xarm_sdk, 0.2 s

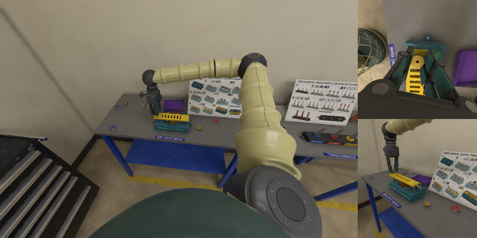R 719 -286 144, -1 1 -100, 57 -82 -1, 24. Base. Head -35 45. Camera 117 -48 702, 58 -40 -71, -57 -82 0
arm.set_servo_cartesian([719.3, -286.2, 143.9, -179.5, 0.2, 34.7])
arm.set_gripper_position(186)
base.move(0.0, 0.0, 0.0)
head.move(-35.0, 45.0)

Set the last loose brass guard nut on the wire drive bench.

arm.set_servo_cartesian([730.9, -275.0, 159.2, -179.6, 0.4, 24.8])
arm.set_gripper_position(141)
